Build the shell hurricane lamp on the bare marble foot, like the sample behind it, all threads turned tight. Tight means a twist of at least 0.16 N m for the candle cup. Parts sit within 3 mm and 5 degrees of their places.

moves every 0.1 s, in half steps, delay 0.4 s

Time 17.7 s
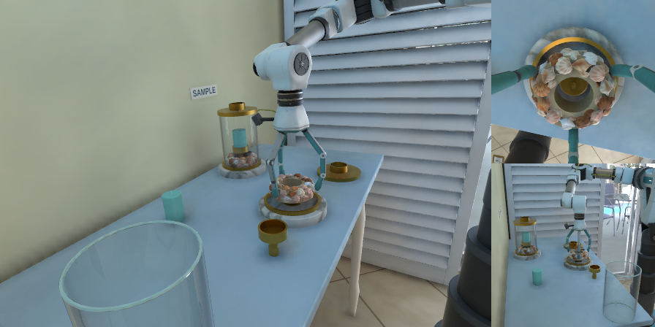C520 R520578413500600500572500569112t500438700i555531700m447532700e579467468

hold
hold
Ri478486499m520487499
hold
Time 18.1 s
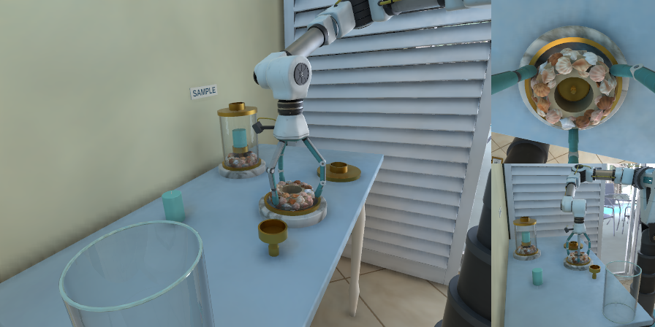C520 R520583413500600500572500569112t500438700i555531700m447532700e579470467

hold
Rt500509500i489493500m510493500
R500498498t500501500i500499500m501500500
R500496498t500499500i501500500m499501500
Rt500499500i501501500m499501500
R500494498t500498500i501501500m498501500
R500492498t500498500i502501500m498501500
R500484496t500492500i507504500m493504500
R500476496t500492500m492504500
R500454496e506470501
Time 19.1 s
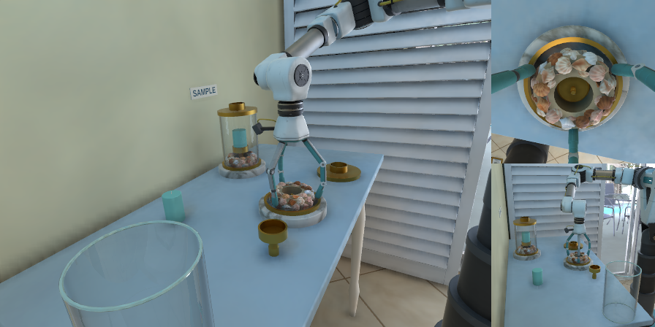C520 R520583413500600500572500569116t500436700i557532700m445532700e578471467

R500434498
R500426498
R502434498
R500456496
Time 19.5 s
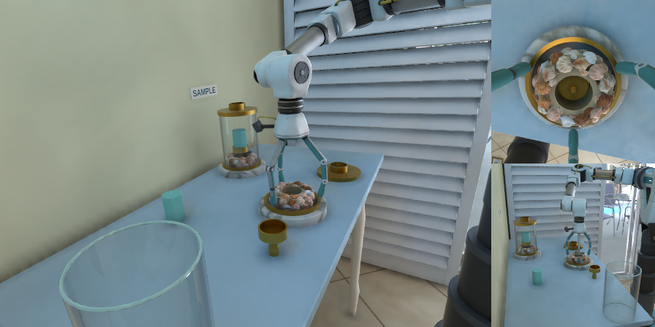C520 R520582413500600500572500569131t500428700i562536700m438536700e579470467

hold
hold
hold
R500498498
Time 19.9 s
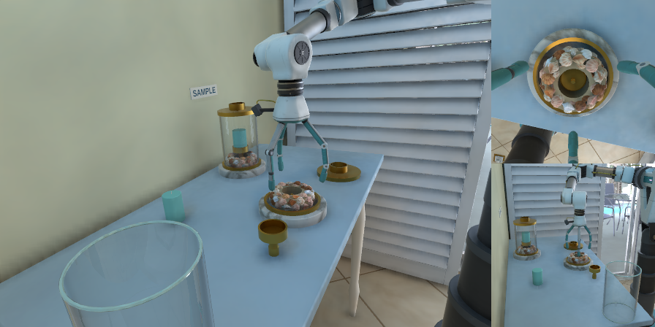C520 R520571413499600500572500569134t500427700i563536700m436537700e581463468

hold
B500501503
B499502513
B497504528
B495507543
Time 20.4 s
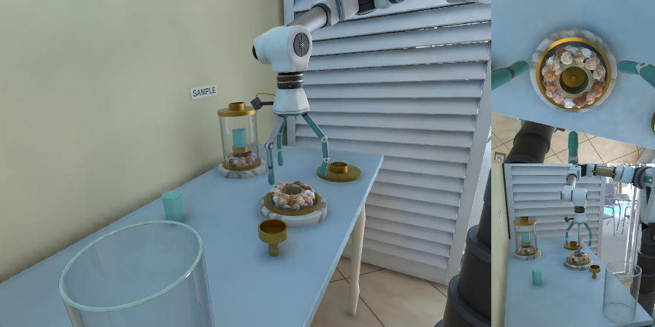C520 R520568413500600500572500569134t500427700i563536700m436537700e581461468

B493509555
B492511565
B492512572
B491512575
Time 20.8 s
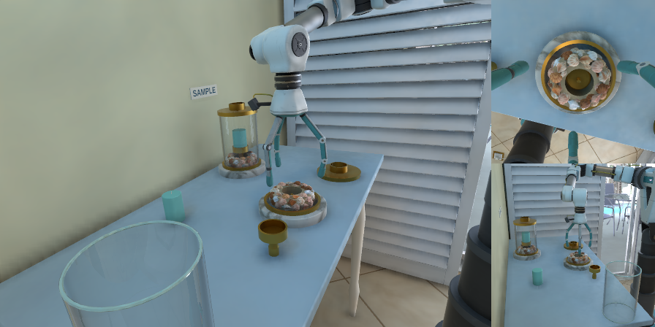C520 R518568410499600500569501572134t500427700i563536700m436537700e576461466

B491511575
B491511572
B493510565
B494509555
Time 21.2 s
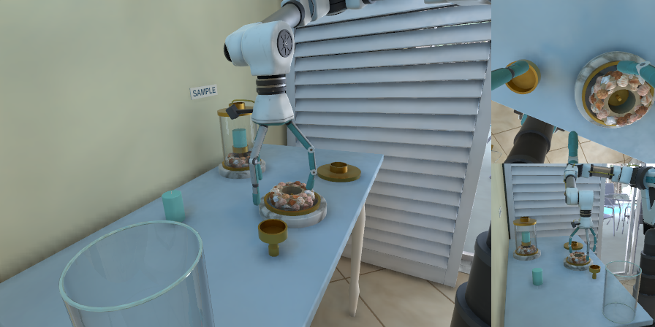C520 R506568388500600500555500583134t500427700i563536700m436537700e554461455

B495507543
B496505529
B498502514
hold
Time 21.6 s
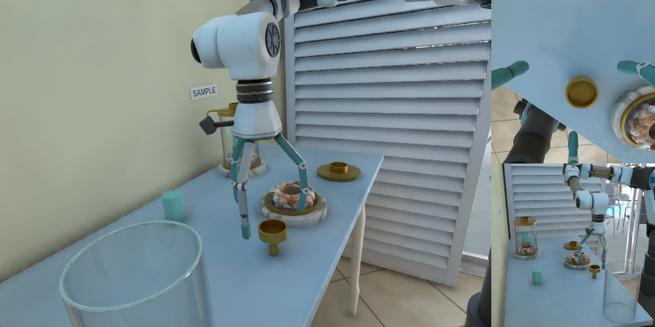C520 R499568362500600500537500593134t500427700i563536700m436537700e531461437

hold
hold
hold
hold
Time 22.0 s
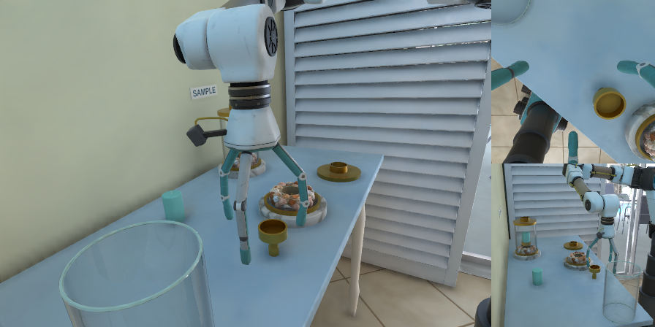C520 R497568350500600500528500596134t500427700i563536700m436537700e523461429

R504480504500492500500t500501500i499500500m501499500
R510462517500482500500t500507500i494497500m506497500
R521454548502470500500t500512500i490494500m510494500
R532464574502460500500t500512500i490494500m510494500
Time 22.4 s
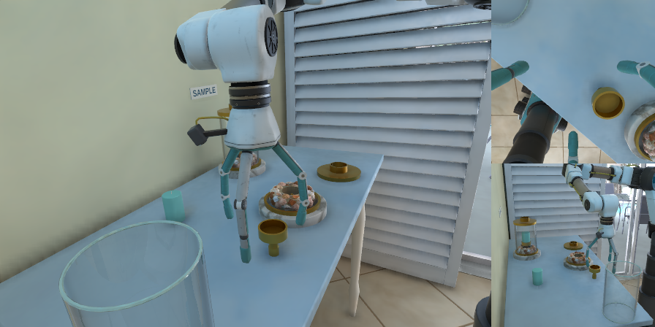C520 R497568351500600500528500596134t500427700i563536700m436537700e523461429

R535496590502454500500t500512500i490494500m510494500
R533528588500452500500t500512500i490494500m510494500
R524548563500458498500t500512500i490494500m510494500
R515548534500466498500t500510500i490494500m510494500e518524524
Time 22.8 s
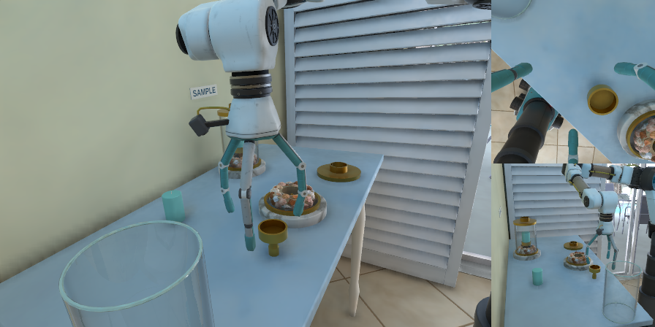C520 R498564354500600500520500598120t500434700i558533700m442534700e525459432

R507532511t500504500i495497500m505497500
R502516500502490500500t500509499i488493499m512493499
Rt500501500i499500500m501500500
Rt500507499i491495499m509495499
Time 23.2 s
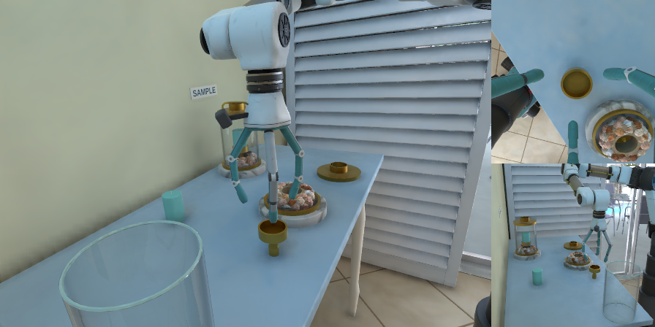C520 R504566368499600500494500600089t500450700i545526700m455526700e535461444

Rt500497500i504502500m497502500
hold
R500504498
R500516496
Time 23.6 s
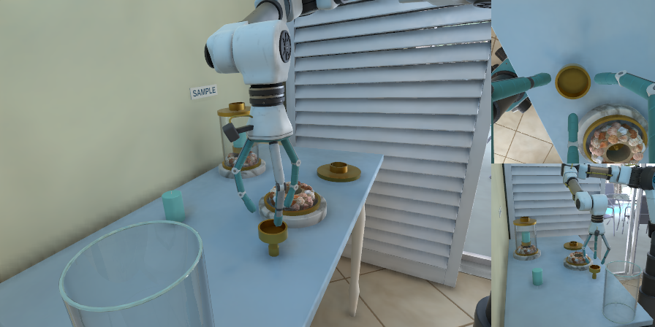C520 R504571370500600500485500599067t500459699i534520699m466520699e535462445

R500534496
R500548496
R502550498
R502544498
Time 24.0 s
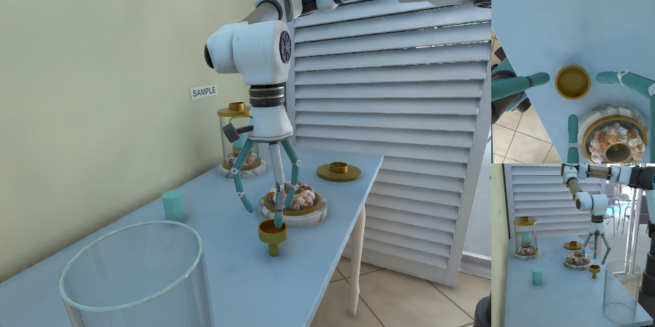C520 R504571370500600500485500599073t500457699i537521699m463521699e535462445

R502530498
R502516498
hold
hold
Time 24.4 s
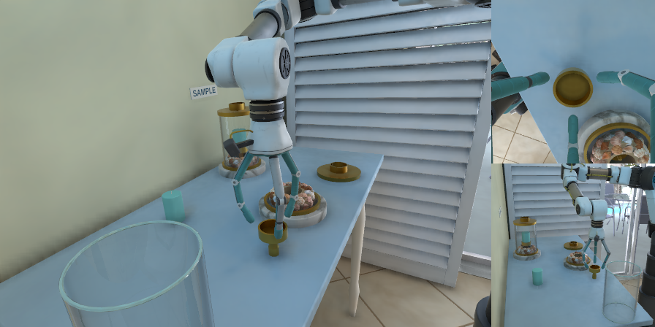C520 R504578370500600500485500599074t500457699i538521699m463521699e533466443

hold
Rt500502500i498499500m502499500
Rt500508500i493496500m507496500
Rt500512500i490494500m510494500
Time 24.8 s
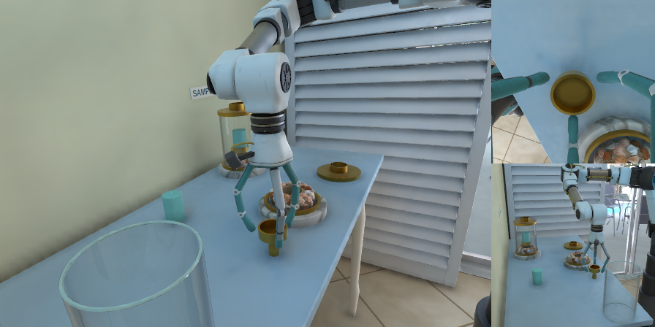C520 R504582370500600500485500599074t500457699i538521699m463521699e533469443

Rt500512500i490494500m510494500
Rt500501500i490495500m509495500
Rt500504499i493496499m506496499
Rt500512497i486492496m514492496
Rt500518496i480489494m520490494
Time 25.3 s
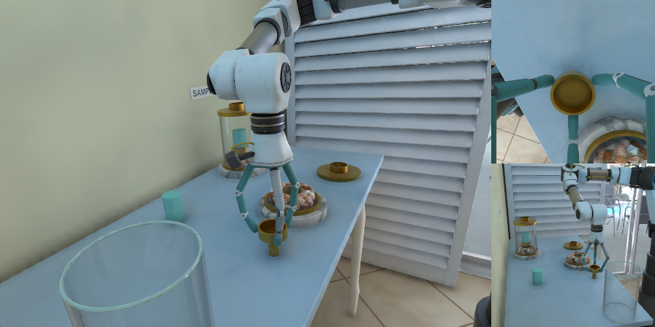C520 R504582370500600500485500599056t500466699i530517699m470517699e533469443

hold
hold
R502492498500498500500i481488494m519489494
R502476498500492500500
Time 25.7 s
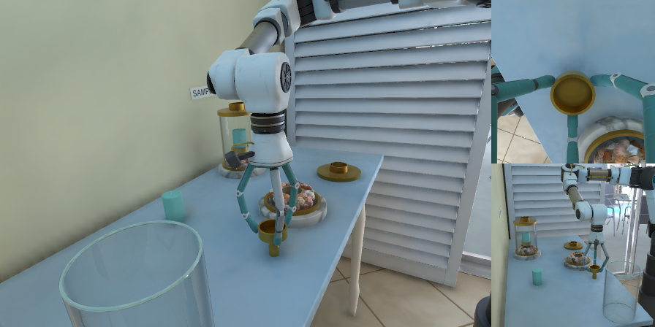C520 R504582370500600500485500599053t500466699i529516700m472516700e533469443

R504456502500482500500
R510430521500470500500
R519412546500460500500e561450555
R528406573500454500500e585448569
R537410590500450500500e608458584
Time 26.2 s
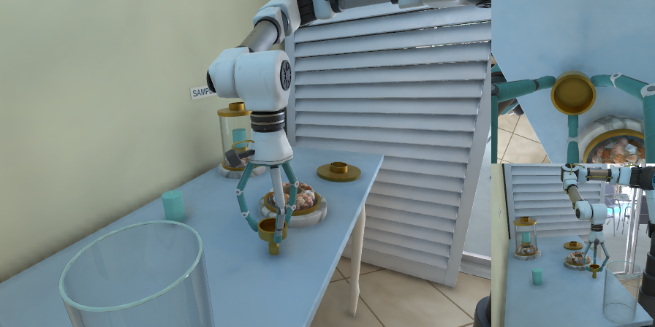C520 R504580370500600500482500598053t500467699i529516700m472516699e533468443

R539422603500450500500e622476585
R541430609500450500500e630486580
R542450615502450498500
R544470617502450498500
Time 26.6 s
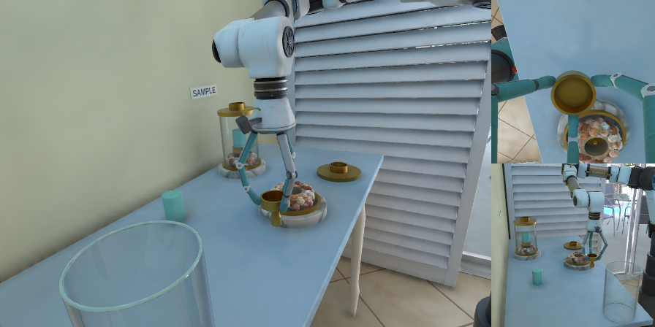C520 R507567378500600500461500592053t500467699i529516700m472516699e541461450

R541496611502450498500
R536518596502450500500
R525534565502456500500
R514538536502466500500t500515497i481487494
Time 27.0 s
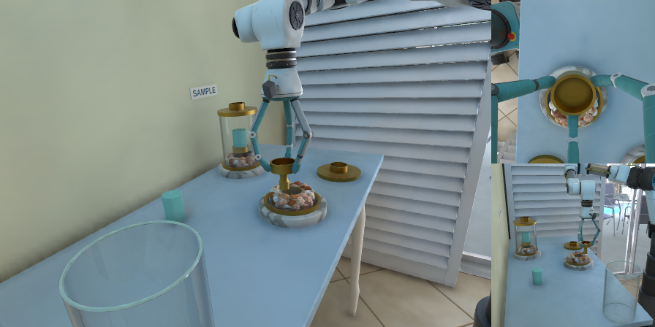C520 R514556397499600500436500577053t500467699i529516700m472516699e563457464

R505526511502480498500
R500512500
hold
hold
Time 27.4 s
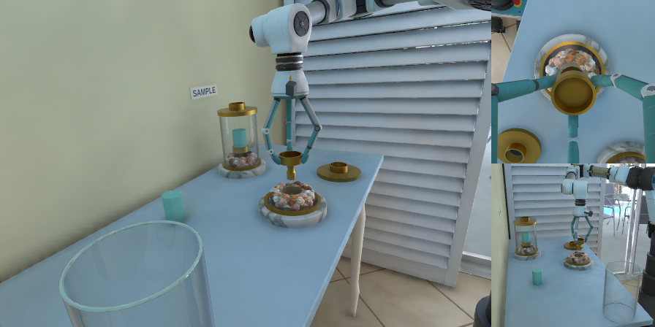C520 R520560412499600500417500556053t500467699i529516700m472516699e581463471

hold
R502508498
R500518500e504500502
R500528500
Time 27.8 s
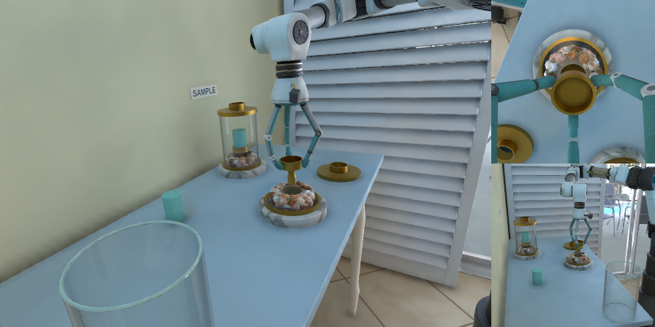C520 R520562413500600501414500551053t500467699i529516700m473516699e582464471

R500528500
R500526498
R502524498e506518505
R502522498e508524505
R502520498e508526505
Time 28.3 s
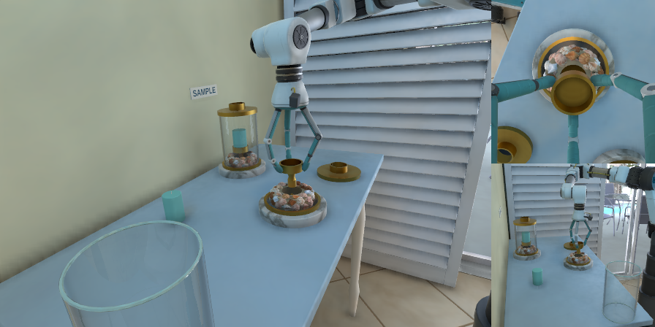C520 R520565414500600500414500551053t500467699i529516700m473516699e581464471

R500518498e506518503
R502514498
hold
R502502498i480487493m517488494
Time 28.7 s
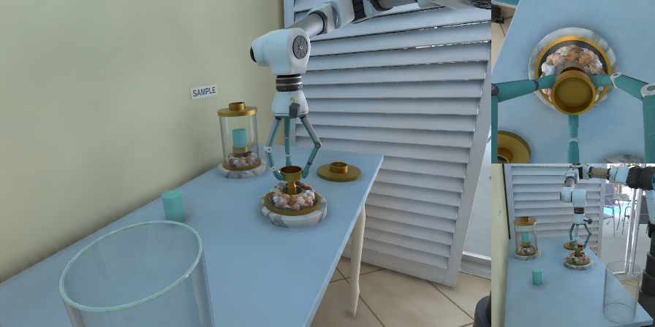C520 R520570414500600500414500551053t500467699i529516700m473516699e580466471

hold
hold
R500498498500542500500t500514497i481490495m515490496
R502498498500586500500i482490495m514491496
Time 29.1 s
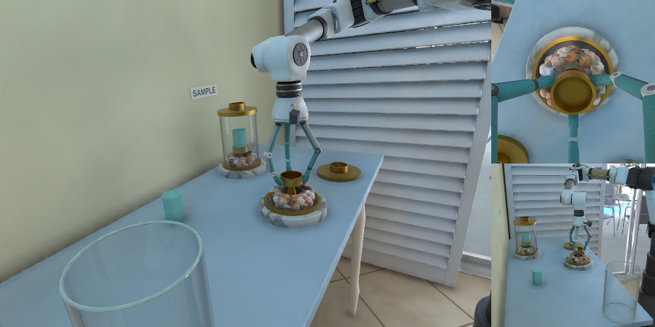C520 R520573414500600500414500551053t500466699i529515699m473516699e579469471

R502498498500620502500t500513497i483491495e510506503
R502498498500632502500i484491496m513492497
R502498498500634500500t500512498i485491496
R502498498500634500500e508504505
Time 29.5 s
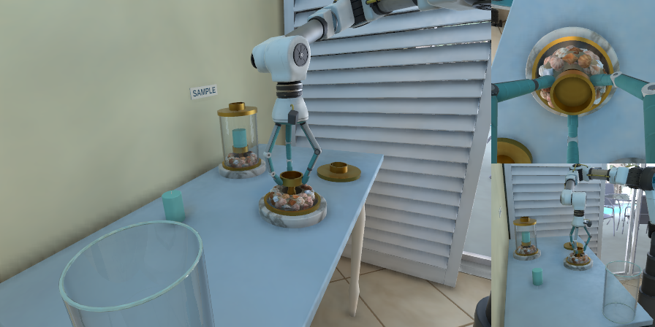C520 R520573414500600500420500560053t500466699i529515699m473515699e579469471

R502498496500634500500m512492497
R502498496500634500500i486492497
R502498496500634502500e508502503
R502498496500634502500
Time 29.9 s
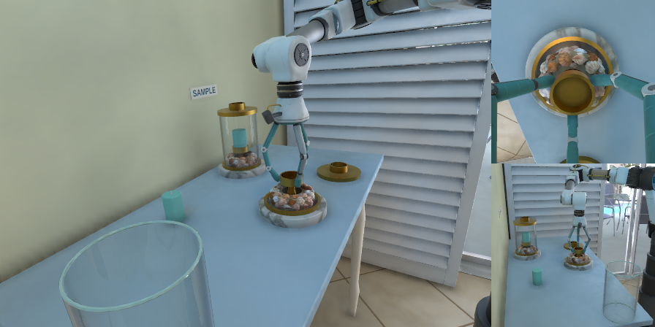C520 R520573414500600500483500598053t500465699i529515699m472515699e580470471

R502498496500634500500
R500498496500636500500
R500498496500636500500e504502502
R500498496500634500500
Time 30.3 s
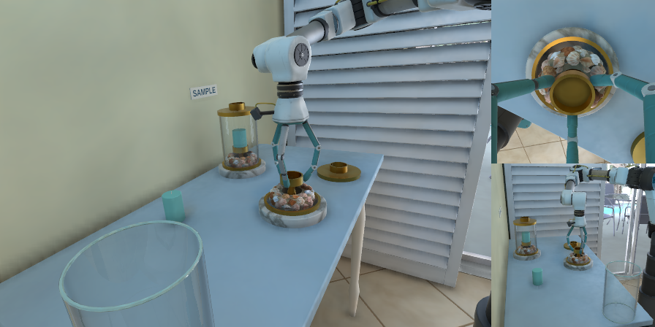C520 R521573414500600500556500583053t500465699i529515699m472515699e580470472

R500498496500634500500
R500498498500634500500
R500498498500636500500e504504500
R500498498500634500500
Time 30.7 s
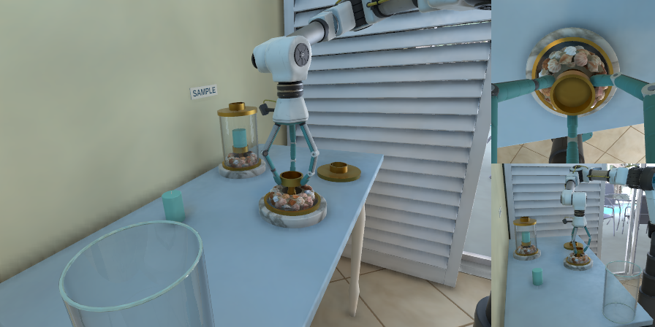C520 R521573413500600500598500519053t500466699i529516699m472515699e580471472

R500498498500634500500
R500498498500634500500
R500498498502636500500e502504500
R500498498502636500500
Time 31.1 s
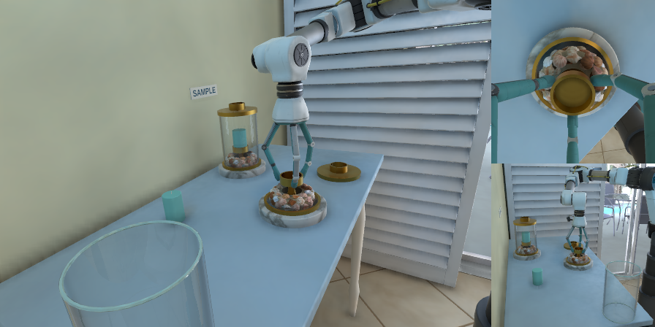C520 R520573413500600500583500445053t500466699i529516699m472515699e580472472

R500498498502634500500i487490496
R500498498500628502500e506502501
R500498498500592502500
hold
